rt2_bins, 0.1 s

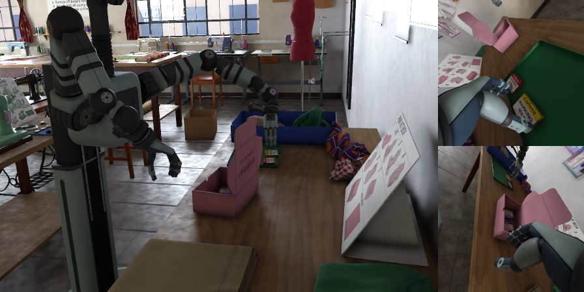R 387 -249 144, 0 -1 -100, 58 82 -1, 40, tips 13 13 105, 18 65 105, 3 65 105, -11 66 102. L 521 392 59, 1 0 -100, -30 95 0, 75, tips 12 5 105, 18 -83 105, 3 -83 105, -10 -84 103. Base. Camera 965 -1262 577, -35 89 -29, 93 36 -4

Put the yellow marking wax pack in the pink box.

0 128 128 128 128 128 128 129 128 128 128 128 128 128 128 128 128 128 128 128 129 129 125 128 128 130 17 128 128 128 128 128 128 128 128 128 128 128 128 128 128 128
